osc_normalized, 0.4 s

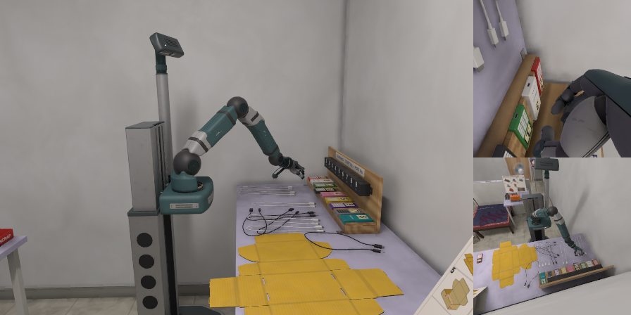R 629 413 116, 76 -3 -65, 19 96 18, 11, tips 18 29 106, 18 66 108, 6 43 75. Base. Camera 285 -1303 580, -2 98 -20, 100 1 -3

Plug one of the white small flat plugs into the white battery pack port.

[-0.087, 0.495, -0.194, -0.225, -0.089, 0.258, 0.77, 0.000, 0.000, 0.000, 0.000, 0.000, 0.000, 0.000, 0.000, 0.000, 0.000, 0.000, 0.000]
